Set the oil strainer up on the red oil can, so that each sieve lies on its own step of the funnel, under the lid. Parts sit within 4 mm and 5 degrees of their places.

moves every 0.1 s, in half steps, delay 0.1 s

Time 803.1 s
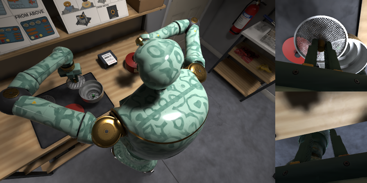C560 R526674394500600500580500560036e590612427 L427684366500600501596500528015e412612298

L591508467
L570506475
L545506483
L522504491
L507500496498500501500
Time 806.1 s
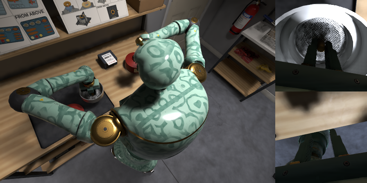C560 R525674394500600500580500560036e590612427 L448707359500600500596500528030e412622304

L500500500
L500490500
L500474500
L497448499
L492422497
L473414491
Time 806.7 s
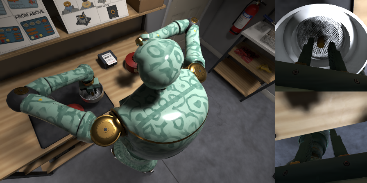C560 R525674395500600500580500560036e590612427 L448701359500600500596500528030e412619303

L444426484498496501500
L416450478498492501503
L399478474500488500500
L393500472500486500500
L393510472500486500500
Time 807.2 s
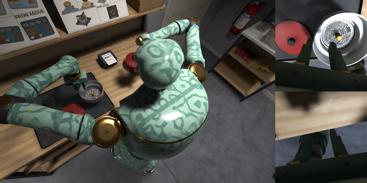C560 R526674394500600500580500560036e590612427 L432686355500600501594500533033e410612289

L394518474500486500500e495518460
L395528476500486500500e497518472
L399540475499486503504
L402548476499486503500
L407554476501486502500
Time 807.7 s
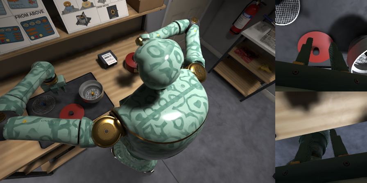C560 R525674394500600500580500560036e590612427 L404692348501600500589499545037e408618279

L408556478501486502500
L410556479501486502503
L416554481501486502500
L428546483501488502500
L449532488501492502500
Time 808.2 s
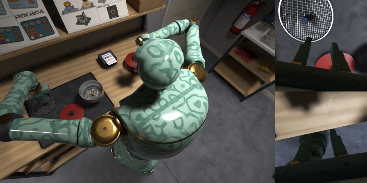C560 R525674394500600500580500560036e590612427 L380706341501600500583499556040e408626280

L471518492501496502500
hold
hold
hold
L500500500
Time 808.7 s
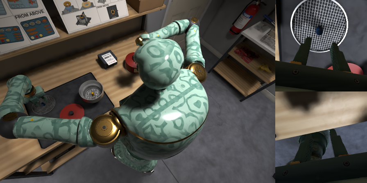C560 R525674394500600500580500560036e590612427 L372711339501600500581499559040e408630283

L496506502
L489518506
L485532510
L485540510
L489542506e505518527
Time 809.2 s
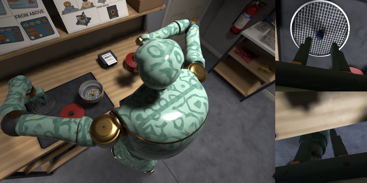C560 R526674394500600500580500560036e590612427 L370715340501600500581499559040e408632286

L495536503
L498522501
L502510499
hold
hold
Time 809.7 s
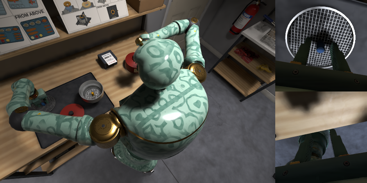C560 R525674394500600500580500560036e590612427 L369723341501600500581500559040e409636291

L500498500501498502460
hold
L500498500500500500500
hold
hold
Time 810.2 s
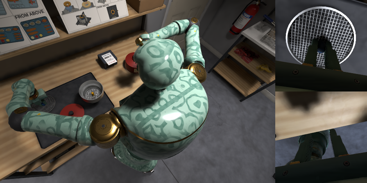C560 R525674394500600500580500560036e590612427 L369723341500600500580500560015e409636291

hold
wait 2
L505482497
L512462498
L534438500
L556424500
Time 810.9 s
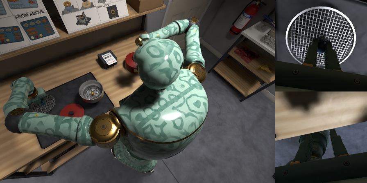C560 R525674394500600500580500560036e590612427 L371718341500600500580500560015e408634288

L572420501
L581422501
L587424502
L589426501497500499500
L593432501
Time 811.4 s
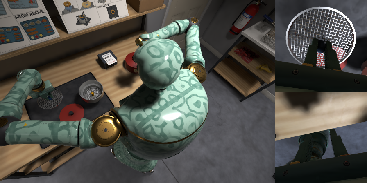C560 R525674394500600500580500560036e590612427 L389699342499600501580500560015e408622276

L600442502e504462491
L607458503
L613474505
L615492506
L614502506
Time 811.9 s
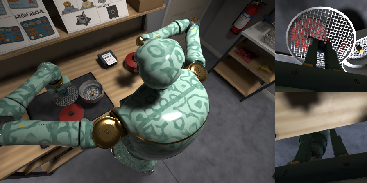C560 R526674394500600500580500560036e590611427 L418686344499600501580500560015e409614274

L610506504
L603504503
L580502502499500498500
L553502502
L526502502
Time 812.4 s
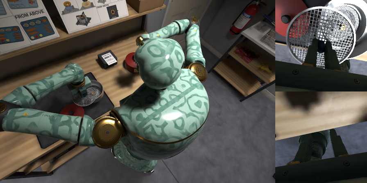C560 R526674394500600500580500560036e590611427 L442687345499600501580500560015e410610284

hold
hold
hold
L507500517
L511500535
L516500553
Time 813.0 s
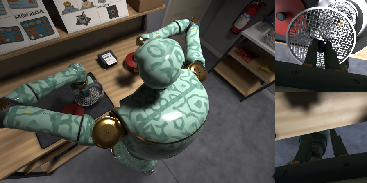C560 R525674394500600500580500560036e590611427 L445687347500600501580500560015e410610288

L517500559
L513506547
L508512528
L503518510
L501524502
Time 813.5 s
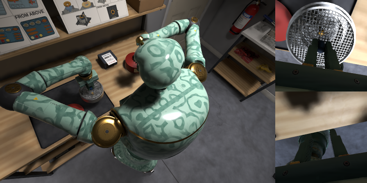C560 R526674395500600500580500560036e590611427 L448688358500600500580500560015e413610301

L500534500
L500542500
L500536500
L502526499
L502512499
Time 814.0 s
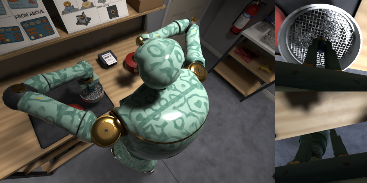C560 R525674395500600500580500560036e590611427 L448697359500600500580500560015e413615303

hold
L502500499
hold
L502500499500500500517
hold
hold
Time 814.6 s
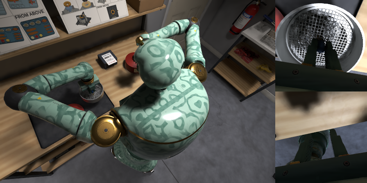C560 R525674394500600500580500560036e590611427 L448700359500600501580500560031e413616304

hold
R498500496 L499496498
R486502491 L499484498
R471502483 L498468496
R450506472 L488450486
R431508462 L476438472500500500503
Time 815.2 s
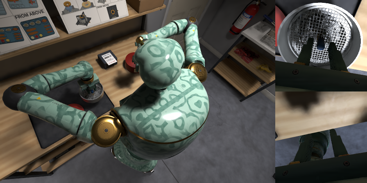C560 R523674393500600500580500560036e586611427 L448696359500600501580500560032e412614303

R416510456 L461446450
R410510452 L448466435497500499503
R409512450 L438486424
R409512450 L434500421500500500504
R409512450 L437514422
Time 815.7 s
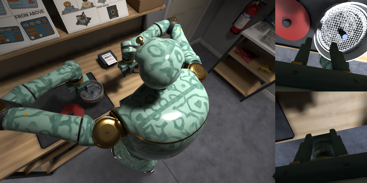C560 R501677381501600500580499560036e559613423 L437685346500600500580500560038e410611282

R409510450 L439526426498500501504
R407510451 L448548435
R410512452e418522446 L457566448498500501503
R415512454e426522444 L473576465
R423510461 L485576481
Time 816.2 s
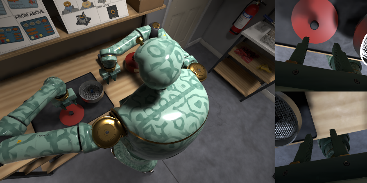C560 R477681368501600500580499560036e535616410 L423695328500600500580500559049e410621260

R442506471 L493558490
R463504481 L497538495
R484500490 L499518498
R496500497
L502498499
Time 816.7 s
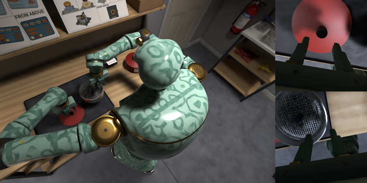C560 R463682361501600500580499560036e524618400 L420709325500600500580500560049e410626260

hold
hold
hold
R498504514 L496512505
R498512530 L492526511
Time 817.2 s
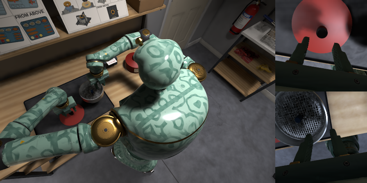C560 R463682361500600500580500560036e524619400 L420709325500600500580500560049e410626259

R498528539 L491538514
R498542539 L492540511
R499550528 L494536505
R500550513 L498530501
R502544504 L500516500
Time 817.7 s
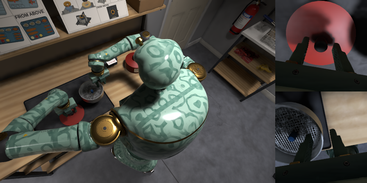C560 R463692370500600500580500560036e526623403 L418719327500600500580500560049e409628265

R501534502
R502518499
L502500499
hold
R500498500500500500464 L502500499500500500460
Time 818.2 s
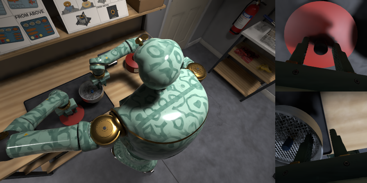C560 R463698370500600500580500560036e525628403 L418720327500600500580500560049e409629266

L500498500500500500460
L500498500500500500472
hold
R502500499
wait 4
L502496499
hold
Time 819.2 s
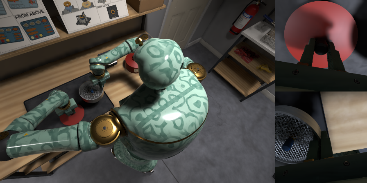C560 R463698370500600500580500560003e526628403 L418720327500600500580500559025e409629266

hold
hold
R501486502 L501482502
R501470506 L499460507
R497448520 L498436519
R499432537 L499416532
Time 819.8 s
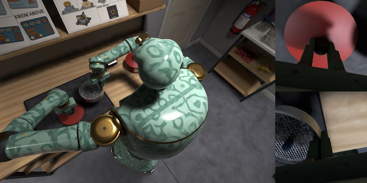C560 R463696371501600501580499560003e525626403 L418716328500600500580500560025e409628265

R498428557 L500406547
R497432569 L499406559
R496436574499502503500 L496408563
R496438574 L495406564
R496442570 L496406563e507448553
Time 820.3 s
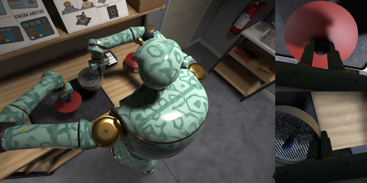C560 R462679386501600500580499560003e531615407 L417693341500600500580500560025e408619272

R496450563e513482507 L498408562e508448554
R499462546 L497412560e511452553
R499476528 L498422553e512460545
R499486512 L499440541e511470535
L499460525e508480520
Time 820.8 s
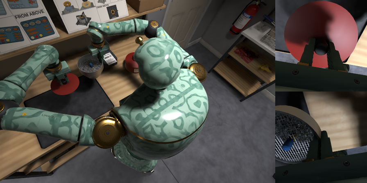C560 R461668400501600500580499559003e533610408 L415670357500600500580500560025e411606286

L499480512e504492512
R500494500 L502492504e502496504
Le501498502
hold
R501496497497500504500
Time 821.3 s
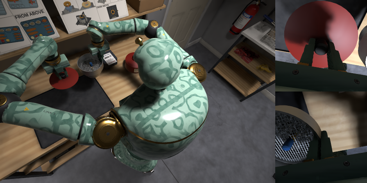C560 R461668401501600501581499559003e533610408 L415665360500600500580500560025e412604289

R501496497
hold
L501500497
hold
hold
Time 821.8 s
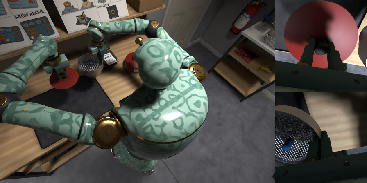C560 R461668401500600500581500559003e533610408 L415665360500600500580500560025e412604289

hold
B500497500
B500489500
B500478500
B500466501
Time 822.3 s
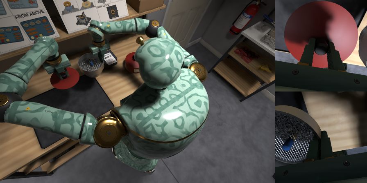C560 R463668402501600500581499559003e535610409 L417666361500600500580500560025e414604290

B500455501
B501447501
L504496500 B501441500
B500438500
B500437501
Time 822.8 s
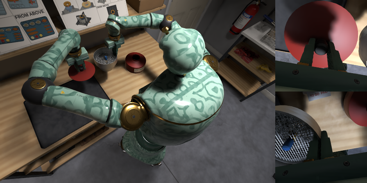C560 R485668418500600500580500559003e554610424 L439665378500600500580500560025e433604304

B500438501
B500442501
B500449500
B500458500
B500468500
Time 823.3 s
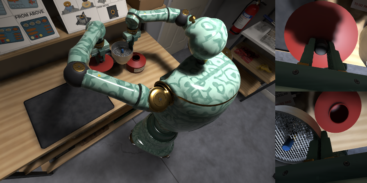C560 R509668436500600500580500560003e579610442 L463665395500600500580500560025e458604323

B500480501
hold
hold
R499496498
R514496509
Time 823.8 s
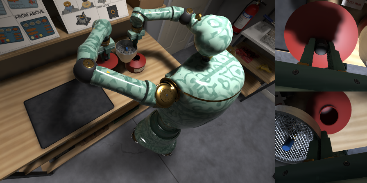C560 R514668440500600500580500560003e587610448 L468665399500600500580500560025e466604328

R531496520
R546498532
R557498540
R561498543
R560500541
